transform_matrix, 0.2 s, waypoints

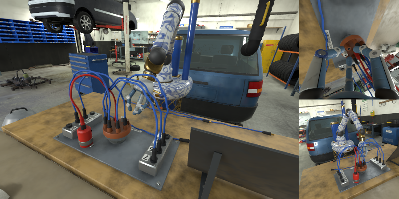R 588 59 149, 35 -23 -91, 77 -47 42, 27, tips 0 -22 147, 18 10 146, -19 11 146. Base. Camera 1046 331 432, -84 -37 -39, -42 91 3
matrix: 0.527 0.772 0.354 0.588 0.849 -0.474 -0.232 0.059 -0.011 0.423 -0.906 0.149; gripper: 0.027; thumb: 0.000 -0.022 0.147; index: 0.018 0.010 0.146; middle: -0.019 0.011 0.146
base: 0.000 0.000 0.000

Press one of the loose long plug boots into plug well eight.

matrix: 0.527 0.772 0.354 0.588 0.850 -0.475 -0.230 0.058 -0.010 0.422 -0.906 0.149; index: 0.018 0.011 0.146
base: -0.009 -0.063 0.000
